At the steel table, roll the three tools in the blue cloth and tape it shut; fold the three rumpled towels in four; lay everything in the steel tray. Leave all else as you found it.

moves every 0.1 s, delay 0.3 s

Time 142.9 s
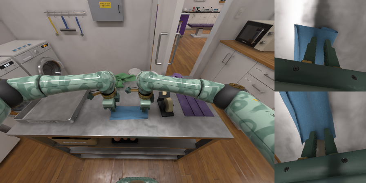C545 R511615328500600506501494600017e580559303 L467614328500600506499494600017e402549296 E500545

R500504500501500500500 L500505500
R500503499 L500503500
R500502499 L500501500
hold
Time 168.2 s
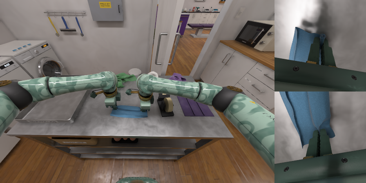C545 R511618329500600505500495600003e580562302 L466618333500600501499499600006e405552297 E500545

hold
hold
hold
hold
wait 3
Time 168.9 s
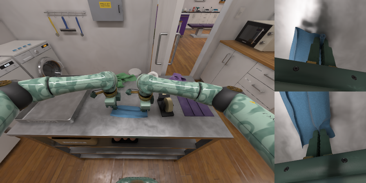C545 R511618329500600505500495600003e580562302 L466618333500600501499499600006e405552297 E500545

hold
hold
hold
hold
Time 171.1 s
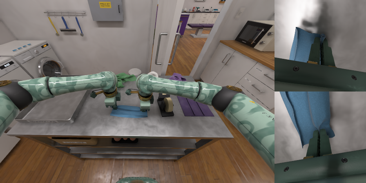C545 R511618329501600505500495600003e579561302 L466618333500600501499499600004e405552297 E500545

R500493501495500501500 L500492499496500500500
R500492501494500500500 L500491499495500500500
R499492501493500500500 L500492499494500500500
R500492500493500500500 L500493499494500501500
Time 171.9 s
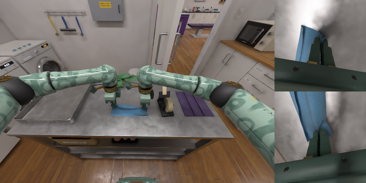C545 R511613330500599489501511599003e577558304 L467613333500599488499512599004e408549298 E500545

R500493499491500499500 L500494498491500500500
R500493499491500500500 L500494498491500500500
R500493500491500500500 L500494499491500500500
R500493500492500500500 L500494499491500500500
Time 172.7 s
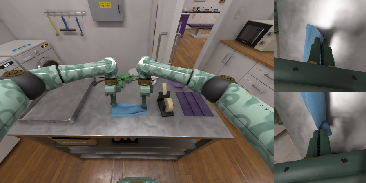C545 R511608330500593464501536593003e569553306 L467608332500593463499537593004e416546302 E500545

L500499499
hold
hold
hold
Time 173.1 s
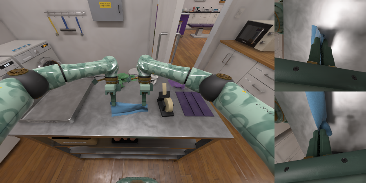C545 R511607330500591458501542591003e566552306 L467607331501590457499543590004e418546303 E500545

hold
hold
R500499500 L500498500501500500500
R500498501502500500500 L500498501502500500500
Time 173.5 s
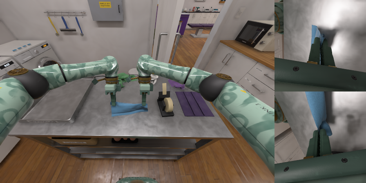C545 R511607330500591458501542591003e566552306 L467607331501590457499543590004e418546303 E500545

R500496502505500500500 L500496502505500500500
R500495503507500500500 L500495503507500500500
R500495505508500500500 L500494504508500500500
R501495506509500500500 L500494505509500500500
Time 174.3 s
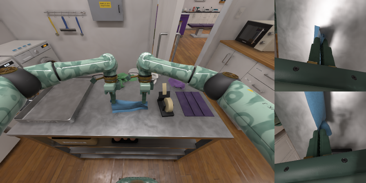C545 R511604333500596473501527596003e570550306 L467605334500596472499528596004e414544302 E500545

R500494506510500500500 L500493505510500500500
R500494506510500500500 L500493505510500500500
R500494506510500500500 L500494505510500500500
R500496506510500500500 L500495506510501500500
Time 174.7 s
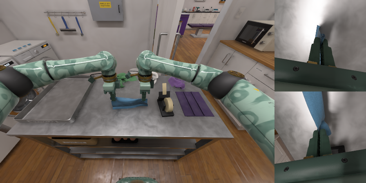C545 R511602336500599487501513599003e572549306 L467601337500599487499513599004e410542300 E500545

R500498505510500501500 L500497507510500500500
R500500505510500500500 L500499506510500500500
R500501505509500500500 L500499505509500500500
R500501504508500500500 L500500505508500500500
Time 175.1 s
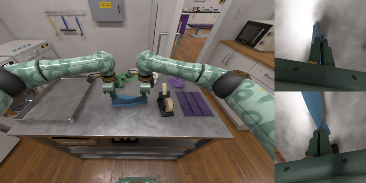C545 R511600339500600503501497600003e575548306 L467599339500600503499497600004e407541299 E500545

R500500502505500500500 L500500504505500500500
R500500501503500500500 L500499502503500500500
hold
L500500499501500500500
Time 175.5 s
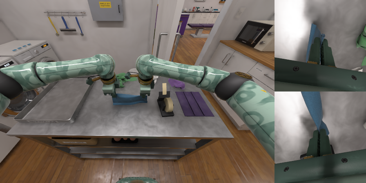C545 R511600341500599515501485599003e577549305 L467599342499599515499485599004e405542298 E500545

hold
hold
hold
hold
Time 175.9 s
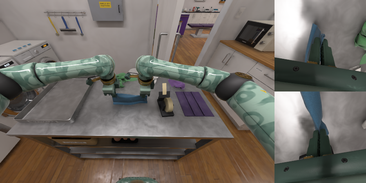C545 R511600342500599517501483599003e578550305 L467599342499598517499483598004e405542297 E500545

hold
hold
hold
hold
hold
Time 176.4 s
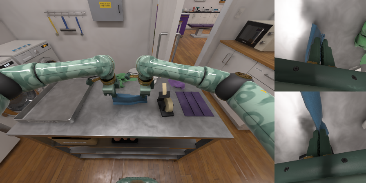C545 R511600342500599517501483599003e578550305 L467599342499599517499483599004e405542297 E500545

hold
hold
hold
hold
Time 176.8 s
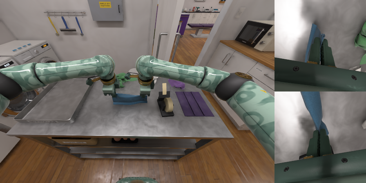C545 R511600342500599517501483599003e578550305 L467599342499599517499483599004e405542297 E500545

hold
hold
hold
hold
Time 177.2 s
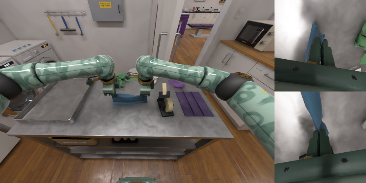C545 R511600342500599517501483599003e578550305 L467599342499599517499483599004e405542297 E500545

hold
hold
hold
hold
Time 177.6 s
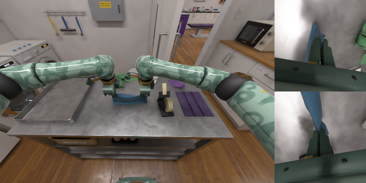C545 R511600342500599517501483599003e578550305 L467599342499599517499483599004e405542297 E500545

hold
hold
hold
hold
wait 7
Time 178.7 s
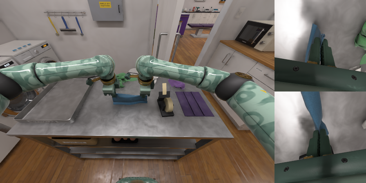C545 R511600342500599517501483599003e578550305 L467599342499599517499483599004e405542297 E500545

R501501498 L500501499
R501504497 L500503498
R500507495 L500506495
R500510492501499500500 L500508493
R500511488 L500509490
R501511485 L500509486500500499500
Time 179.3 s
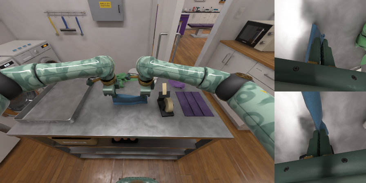C545 R511601341500599517501483599003e578550305 L467600342499599517499483599004e405542297 E500545

R501510484e505510497 L500509484
R500510483 L500509483
R500509482499500500500 L499508483
R501508481 L499508482
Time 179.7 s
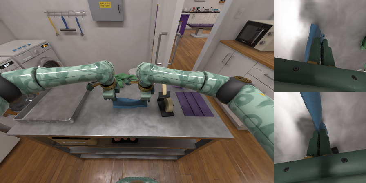C545 R511606337500598518500482598003e580553304 L467604338500598517499483598004e403545296 E500545

R501507480499500500500 L500508481499500500500
R501507480499500500500 L500508482498500500500
R500506481498500500500 L500507482498500500500
R500506481497500500500 L500507482498500500500
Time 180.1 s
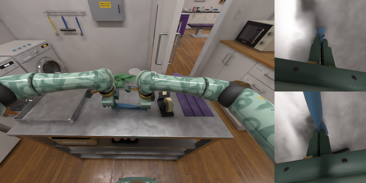C545 R511610329500598517500483598003e582556303 L467608330500598517499483598004e400547295 E500545

R501507480496500500500 L500508482497500500500
R501507480496500500500 L500508483495500500500
R500507482495500499500 L500507485495500500500
R500506485495500499500 L500506488495500500500
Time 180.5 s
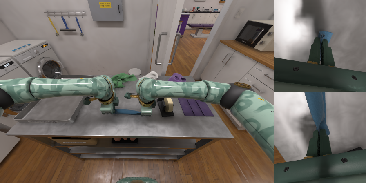C545 R511614321500599515500485599003e583558302 L467612323500599515499485599004e399548293 E500545

R500505489496500500500 L500505492496500500500
R500503493497500500500 L501503495
L501501497499500500500
hold
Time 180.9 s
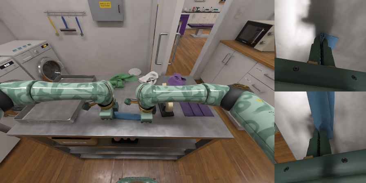C545 R511617313500600508500492600003e583559302 L467616316500600507499493600004e398550293 E500545

hold
hold
hold
R500500499500500500510 L500499499500500500510
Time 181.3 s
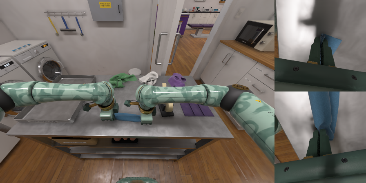C545 R511618311500600505500495600003e583559302 L467617315500600505499495600004e399550293 E500545

R500500499500500500505 L500500499500500501505
R500500499500500500497 L499500500
L500499500500500500507
R500500500499500500504 L500499500500500500516
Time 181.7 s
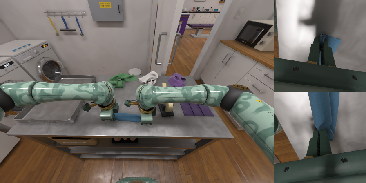C545 R511618311500600505500495600013e583559302 L467617315500600505499495600015e399550293 E500545

hold
R500499500500500501505 L500500500499500500508
hold
R500498499499501500500 L500498499499500500504
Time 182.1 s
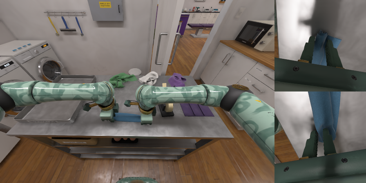C545 R511618311500600505500495600013e583560302 L467617315500600505499495600024e399550293 E500545

R500494499 L500494499
R500491500499500500500 L500491500499500500500
R500488502498500500500 L500488502498500500500
R499486503498500500503 L500485503498500500497
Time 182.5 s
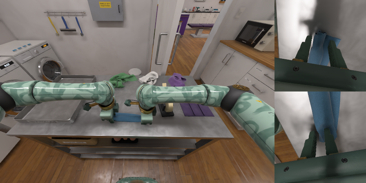C545 R511617311500600504501496600018e584559302 L467616315500600504499496600036e399550293 E500545

R498486506 L501486505
R497487509499500500504 L502488507499500500495
R497490512 L502490510
R496491515500500500506 L502491513500500500496
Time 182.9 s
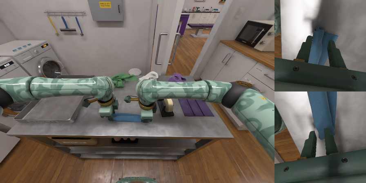C545 R511613312499600501501499600018e583556303 L467611316500600501499499600033e399546294 E500545

R496492514e493499502 L503492511
R496493511 L503493509500500500500
R498496507 L502495507
R499497505 L501497504
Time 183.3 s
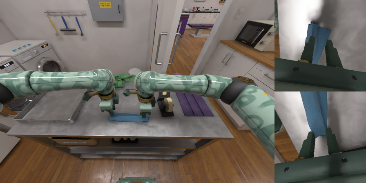C545 R509608317500600500501500600024e581552304 L468607320500600500499500600024e401544295 E500545

R499498503 L500498502
L500499500
hold
L500500499
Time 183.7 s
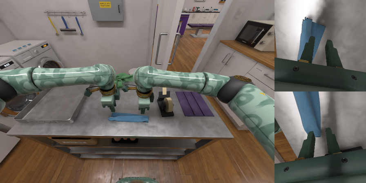C545 R508606321500600500501500600024e579552304 L469605323500600500499500600024e403543296 E500545

R500500499
R497501499499500500500 L497499499
R494502499498500500494 L494499499
R489503499497500499500 L489498499
R484505499495500499494 L484497499
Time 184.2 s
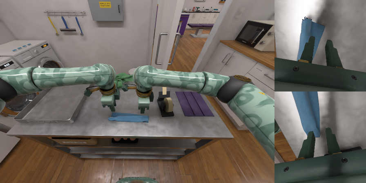C545 R508606321499600500501500600024e579552304 L469605324500600500499500600024e403542296 E500545

R479506499494500500500 L479496498
R477507499494501500496 L476495498
R477507499494501500500 L476495498
R477507499494500500493 L477496498
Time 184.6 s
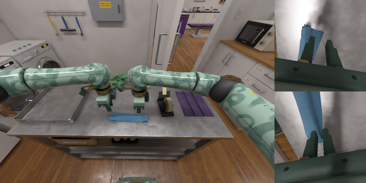C545 R502608321500600494501506600012e573553305 L463604323500600500499500600024e399542294 E500545

R479507499494500500500 L479496498
R482505499495501500500 L482496499
R487503499497501501500 L488497499499500501500
R493502499 L493498499
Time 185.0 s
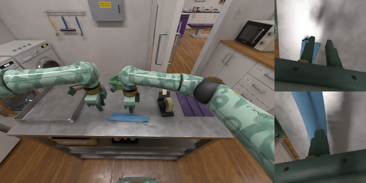C545 R492611321501599484502516599000e562555306 L452602322500600500499500600024e391541288 E500545

R497501500500500500500 L497499499
hold
R500499499500500500500
hold
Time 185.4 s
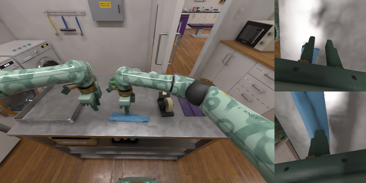C545 R487613321500598479503521598000e555556305 L448601322500600500499500600024e387541285 E500545

R500500500
R500502501503500500500
R500505501505500501500
R500507501506500501500
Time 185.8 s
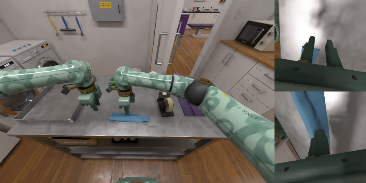C545 R487613321501598479503521598000e554556305 L447601322499600499499501600024e387541285 E500545

R500508502507500501500
R501507501
R501506499
R500505500
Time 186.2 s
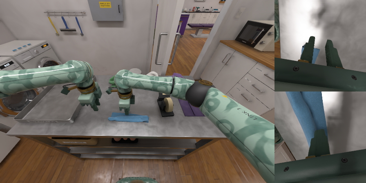C545 R487615321500599487502513599000e555557305 L447601322499600499499501600024e387541285 E500545

R500503500
hold
hold
hold
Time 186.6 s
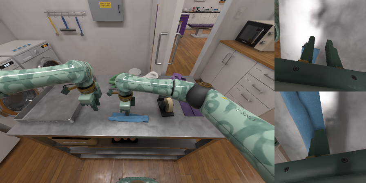C545 R487618322499599489502511599000e556559304 L448601322499600499499501600024e387541285 E500545

R500500499
R500501499
R500502499
R500502499
R500502500
R500502500
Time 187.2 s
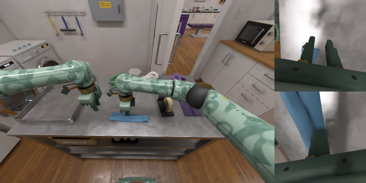C545 R487619321499599489502511599000e556560304 L448601322499600499499501600024e387541285 E500545

hold
R500502499500500500510
R500501498500500500507
R501501497500500499508
R501501497
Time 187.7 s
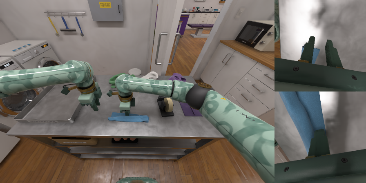C545 R487619322499599489502511599000e556560304 L448601322499600500499500600024e387541285 E500545

R500501496500500500509 L500499500
R500502496
R500502497500500500505
R500501496
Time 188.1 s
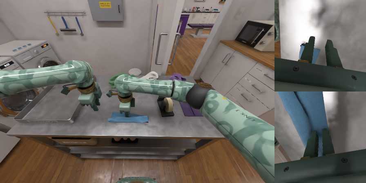C545 R487619320500599489502511599015e556560304 L448601322499600499499501600024e387541285 E500545

hold
R501501498
hold
R500501498
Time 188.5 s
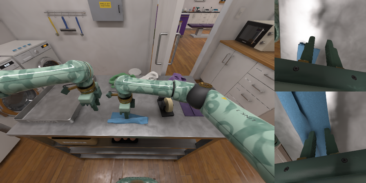C545 R487619319500599490503510599020e557560304 L447601322499600499499501600024e387541285 E500545

hold
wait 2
R500500499500500500500
R500498500501500500500
R500497501503500500500
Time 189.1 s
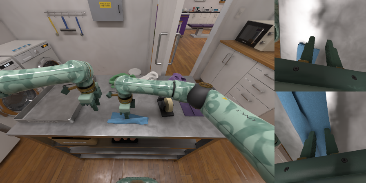C545 R487619319500599490503510599020e557560304 L447601322499600499499501600024e387541285 E500545

R499496503505500500496
R498497504506500500500
R497500504507500500500
R498502502
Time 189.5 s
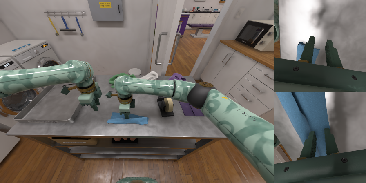C545 R487618320500600493503507600020e557559305 L447601322499600499499501600024e387541285 E500545

R499502500502500500500
R500501500
hold
hold
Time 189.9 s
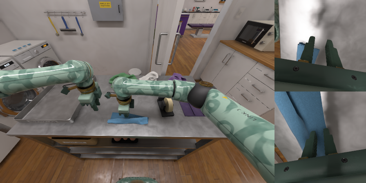C545 R486618321500600501503499600016e557559305 L447601322499600499499501600024e387541285 E500545

R500500499
R500501499
R500502499
R500502500
R500502500
R500502500
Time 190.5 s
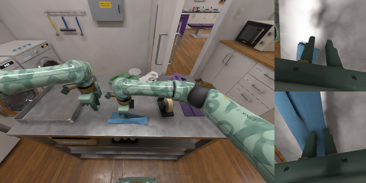C545 R486619321500600501503499600016e557559305 L447601322499600499499501600024e387541285 E500545

hold
L500500500
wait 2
R501502500500500500497
hold
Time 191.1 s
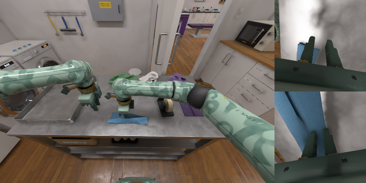C545 R486619321500600501503499600015e557560305 L447601322499600499499501600024e387541285 E500545

R500502499500500499497
hold
R501502499499500500497
hold
R501502500500500500497
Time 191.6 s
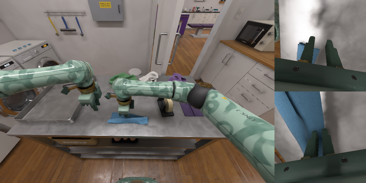C545 R486619321500600502503498600010e557559305 L447601322499600499499501600024e387541285 E500545

hold
hold
hold
hold
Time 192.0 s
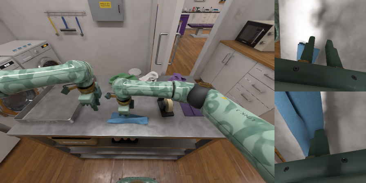C545 R486619321500600501502499600000e557559305 L447601322499600499499501600024e387541285 E500545

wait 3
R500501500
R500499500
R500497499499500500500
R499495499499500500512
R497496501499500500500
R496498502499500500519
R496499502
